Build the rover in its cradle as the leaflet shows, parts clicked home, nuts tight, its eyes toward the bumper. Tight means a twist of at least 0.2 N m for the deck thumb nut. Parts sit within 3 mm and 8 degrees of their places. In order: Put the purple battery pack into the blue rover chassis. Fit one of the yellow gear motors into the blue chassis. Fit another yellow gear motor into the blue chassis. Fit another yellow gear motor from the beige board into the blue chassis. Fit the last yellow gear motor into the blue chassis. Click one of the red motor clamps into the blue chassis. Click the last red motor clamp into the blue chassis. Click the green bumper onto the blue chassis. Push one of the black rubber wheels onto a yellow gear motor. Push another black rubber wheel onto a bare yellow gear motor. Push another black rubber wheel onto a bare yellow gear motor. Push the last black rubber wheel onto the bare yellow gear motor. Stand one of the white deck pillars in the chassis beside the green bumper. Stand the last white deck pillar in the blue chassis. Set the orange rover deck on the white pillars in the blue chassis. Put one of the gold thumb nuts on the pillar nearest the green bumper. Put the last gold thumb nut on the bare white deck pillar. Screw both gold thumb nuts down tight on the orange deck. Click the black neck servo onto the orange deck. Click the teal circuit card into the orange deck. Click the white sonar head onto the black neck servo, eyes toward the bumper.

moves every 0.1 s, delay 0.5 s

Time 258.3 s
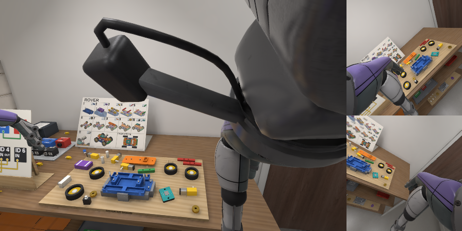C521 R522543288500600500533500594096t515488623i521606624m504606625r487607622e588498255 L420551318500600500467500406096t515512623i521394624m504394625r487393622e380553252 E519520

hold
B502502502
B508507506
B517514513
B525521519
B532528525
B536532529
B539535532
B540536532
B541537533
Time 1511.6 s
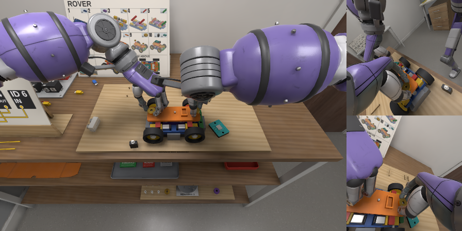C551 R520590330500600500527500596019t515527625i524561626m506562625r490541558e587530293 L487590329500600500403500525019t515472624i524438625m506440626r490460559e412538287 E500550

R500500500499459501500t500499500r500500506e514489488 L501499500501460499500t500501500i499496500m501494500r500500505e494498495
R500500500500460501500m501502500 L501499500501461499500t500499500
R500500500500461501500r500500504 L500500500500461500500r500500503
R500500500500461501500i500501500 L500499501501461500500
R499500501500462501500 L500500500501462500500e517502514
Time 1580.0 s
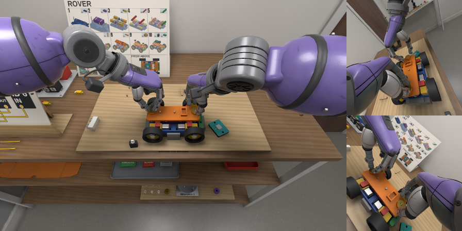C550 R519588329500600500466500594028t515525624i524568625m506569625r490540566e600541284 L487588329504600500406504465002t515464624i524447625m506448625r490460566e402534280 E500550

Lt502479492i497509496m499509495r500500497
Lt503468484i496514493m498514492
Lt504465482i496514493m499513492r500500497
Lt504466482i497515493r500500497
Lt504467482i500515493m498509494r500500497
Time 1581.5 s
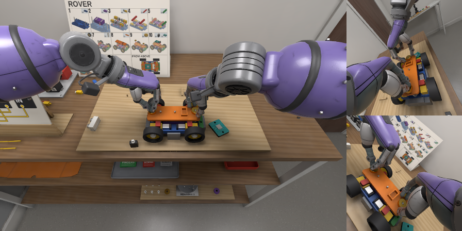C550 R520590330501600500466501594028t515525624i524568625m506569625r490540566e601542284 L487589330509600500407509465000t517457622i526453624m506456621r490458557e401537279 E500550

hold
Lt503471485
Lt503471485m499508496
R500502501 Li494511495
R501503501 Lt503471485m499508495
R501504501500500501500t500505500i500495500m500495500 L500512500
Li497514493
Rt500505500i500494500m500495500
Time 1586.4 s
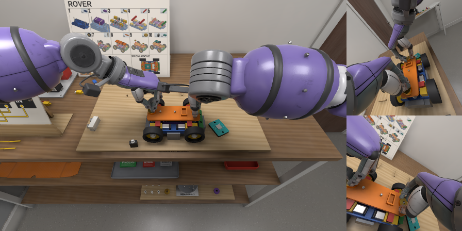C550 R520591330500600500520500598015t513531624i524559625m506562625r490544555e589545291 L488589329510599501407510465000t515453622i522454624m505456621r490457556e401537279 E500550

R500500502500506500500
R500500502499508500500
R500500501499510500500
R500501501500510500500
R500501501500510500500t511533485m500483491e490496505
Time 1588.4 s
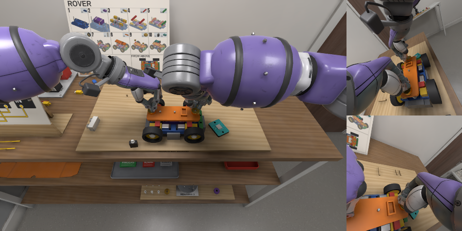C550 R520591331500600501562500578000t528550618i523555624m508559624r490544555e578541296 L488589329510599500407510465000t515453622i522454624m505456621r490457556e401537279 E500550

Ri495483493
hold
R500500500500500500500i500481492
hold
Rt492517491
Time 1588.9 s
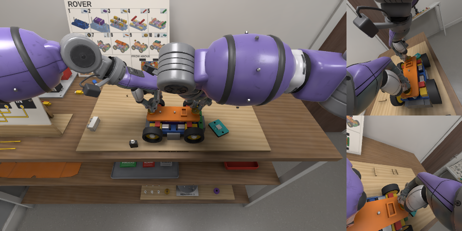C550 R520591331500600501569499573000t528550618i524556625m501556625r490544555e576540297 L488589329510599500407510465000t515453622i522454624m505456621r490457556e401537279 E500550

hold
Rt492518491
R500501501500500500500i490482492m504486492
Rt492517490
Lt503475485i497511494m499508495
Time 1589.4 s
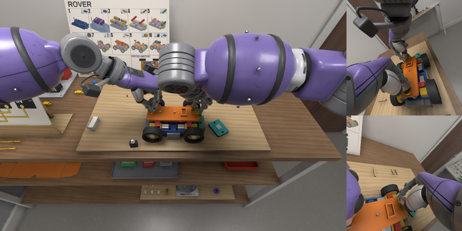C550 R520591331500600502569499572000t528550619i530555626m501553624r490544555e576540297 L487589329510599500407510465000t515453622i522454624m505456621r490457556e401537279 E500550

R497500500 Lt503476485i498511495
Rt494514490 Lm498508496
Rt495513490i498481492 Lm498507496
R496501500499498500500t496511491i498482493m502488493 Lt501480487i502512495m498505497r500499499
R495501498498495500500t494499497i501490496m503496496r500498503e499495501 Lt499486492i505507498m497498501r500499498
R494501496498491501500t494481503i507506501m502509500r500499505e503490500 Lt500481490i503509496m498500500
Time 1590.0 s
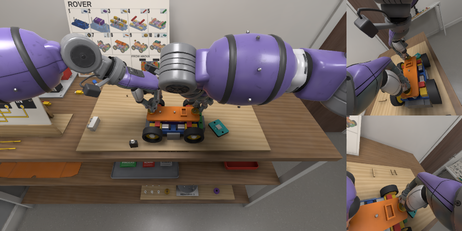C550 R521591332500600502569498572000t525552618i521557626m503551623r490544555e576540297 L487589329510599500407510465000t515453622i522454624m505456621r490457556e401537279 E500550

R493498495499486501500t493473505i504516502m500516501r500498507e509487498 Lt501474486i496509495m497505497r500499500
R495497496499479500500t493469507m500515502e513486496 Lt503475487i496509495r500500501
R498499499499469500500t495473507i501510501m500511502r500499505 Lm499506496
R500502500499461500500i501502500m500503501r500499504 L498514496m498506496
R501500500500458500500t500499502i501499499 Lt502479488
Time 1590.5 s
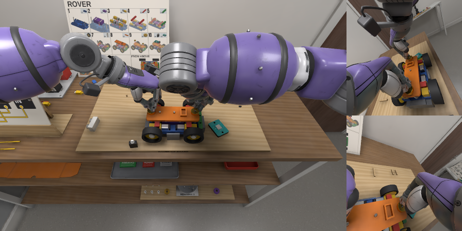C551 R521591331501600501567499575000t522550616i519556626m507553624r490542557e577539297 L487589330511599501407510465000t516455620i525455624m505458620r490456554e400537278 E500550

R500500500500458500500t501505501 Lt500484491i495507497m499503499r500500499
R499500500500458501500t501507500i501499499 Lt499491496i497503499m499499502r500499498
R499500501500462501500i501499499 Lt497499499i499500501m499495504
R500499501501477501500 L498515497t497508502i501496502m499491507r500499498
R500499502501491501500 Lt497508502m499490507r500501501
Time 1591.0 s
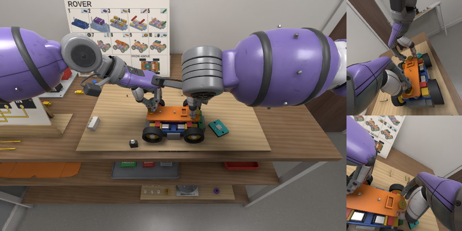C550 R520590330500600500523500597039t514517623i523571627m506570626r490541565e586534294 L488589330511599501407510465000t517450619i525454624m506459619r490456555e401537279 E500550

Li502495502r500501504
Rt500502501i500499500 Lt497507501m498489507r500502505
R501501501 Lt496508501r500501504
Rt500501501 Li503494502m498488507r500501503
hold
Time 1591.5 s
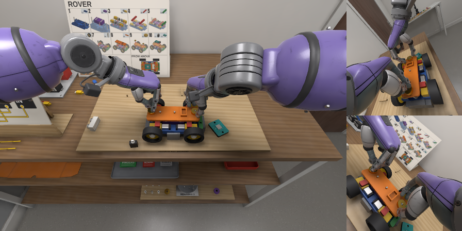C550 R519590330500600501466500594030t515524624i524569626m506569626r490540566e600533285 L487589330511599501407510465000t515451620i524454624m505462619r490456553e401537279 E500550

Lt495507501m497487508
Lt495508501i504493502
hold
R500501500 Lm496486509
Lm496486509
hold
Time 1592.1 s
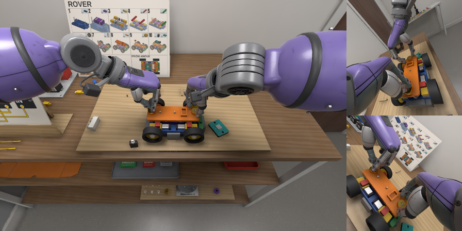C550 R519590330500600500466499594029t515525625i524568626m506569626r490540566e600533285 L487589330511599501407510465000t515453618i525454624m505463618r490458560e401537279 E500550

Lr500500501
Lm495485509
Lm495485510
R501502500499500500500
R502504499t500502500i500497500m500498500 Lm494485510
R502505500t500506500i500494500m500494500
R500503500500500499500i500493500
Rt500506500i500493500m500494500
Rt500500499i500493499m500494499
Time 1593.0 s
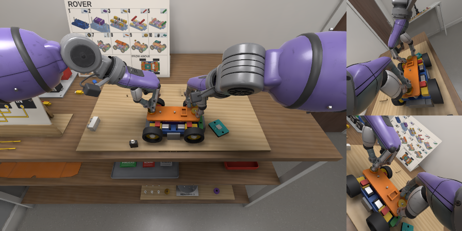C550 R519590330500600500466500594028t515525625i524568626m506569626r490540566e601533285 L487589330511599501407510465000t515454618i525454624m506464617r490458561e401537279 E500550

R500501501t501510497i499494498m500495498
Rt502523492i498489496m499490495r500500497
Rt504535485i496484493m499486492
Rt504536484i496483493m499485492r500500497
Rr500500497
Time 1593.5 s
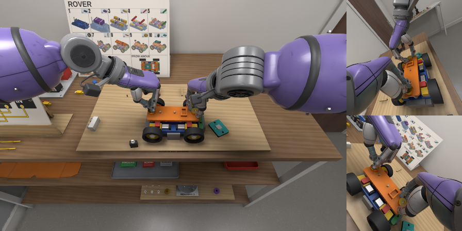C550 R520591329501600500466500594019t515529625i524562626m506564626r490540566e600534285 L487589330511599501407510465000t515454618i525454624m506464618r490458561e401537279 E500550

hold
Rr500500497
Rm500485493r500501497
hold
R501500501500504500500r500501497
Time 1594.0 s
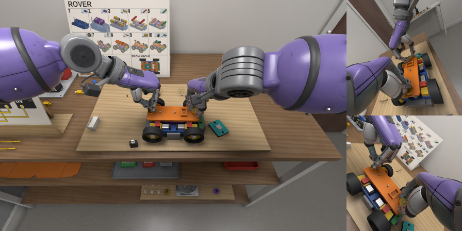C550 R520591329500600500466500594015t515531624i523560625m506561625r490540562e600534285 L487589330511599501407510465000t515454618i525454624m506464618r490458561e401537279 E500550

R501500501500509500500
R500500501500511500500
R501500501500512500500r500501499
R501500501500513500500
R501500502500513500500e490497507
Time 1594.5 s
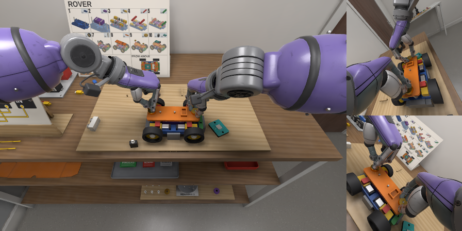C550 R520591329500600500468500595015t515531624i523561626m506561625r490541558e600534285 L487589330511599501407510465000t515454618i525454624m506464618r490458561e401537279 E500550

R501500502500511499500
R502500502500510499500t510534485m499482492r500501499
R502500501500511500500
R502500501499511500500
R502500501499509500500t513534485m497481491
